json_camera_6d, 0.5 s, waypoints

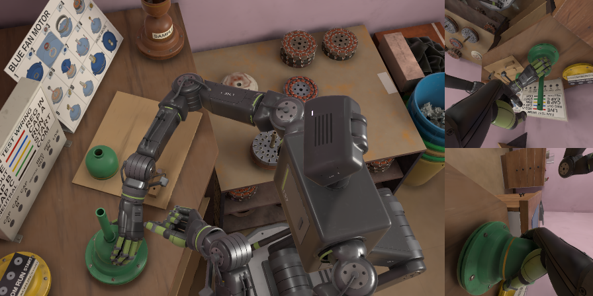R -282 254 1383, -66 62 42, 46 78 -43, 91, tips 15 -8 124, 21 98 125, 4 98 126, -12 96 122, -28 92 108. L -155 170 1157, -95 -24 17, -18 0 -98, 3, tips 15 -34 124, 16 -60 126, 6 -44 74, -10 -40 66, -21 -39 60. Base. Camera 1433, 3 -51 -86
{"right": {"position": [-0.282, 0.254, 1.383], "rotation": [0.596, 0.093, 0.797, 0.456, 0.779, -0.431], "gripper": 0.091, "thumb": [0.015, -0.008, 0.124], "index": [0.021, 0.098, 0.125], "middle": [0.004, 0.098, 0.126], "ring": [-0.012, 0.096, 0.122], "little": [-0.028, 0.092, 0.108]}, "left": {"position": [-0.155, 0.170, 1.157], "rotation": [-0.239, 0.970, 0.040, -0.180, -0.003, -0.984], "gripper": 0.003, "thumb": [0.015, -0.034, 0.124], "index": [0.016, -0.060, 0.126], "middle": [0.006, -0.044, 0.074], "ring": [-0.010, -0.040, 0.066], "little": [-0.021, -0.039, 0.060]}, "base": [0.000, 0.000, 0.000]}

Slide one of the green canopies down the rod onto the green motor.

{"right": {"position": [-0.282, 0.257, 1.387], "rotation": [0.595, 0.093, 0.798, 0.456, 0.779, -0.431], "gripper": 0.076, "thumb": [0.015, 0.009, 0.127], "index": [0.020, 0.084, 0.127], "middle": [0.004, 0.092, 0.126], "ring": [-0.012, 0.094, 0.121], "little": [-0.028, 0.092, 0.108]}, "left": {"position": [-0.154, 0.170, 1.157], "rotation": [-0.239, 0.970, 0.040, -0.179, -0.003, -0.984], "gripper": 0.003, "thumb": [0.015, -0.034, 0.124], "index": [0.015, -0.060, 0.126], "middle": [0.006, -0.044, 0.074], "ring": [-0.010, -0.040, 0.066], "little": [-0.021, -0.039, 0.059]}, "base": [0.000, 0.000, 0.000]}
